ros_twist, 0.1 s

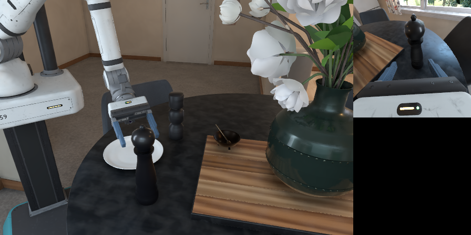R 501 281 920, 86 -6 -51, -10 -99 -4, 85. Camera 1078 50 1295, -76 46 -46, 52 86 0

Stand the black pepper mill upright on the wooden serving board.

twist: {linear: {x: 0.005, y: -0.039, z: 0.012}, angular: {x: -0.15, y: -0.10, z: -0.19}}
gripper: {position: 0.085}
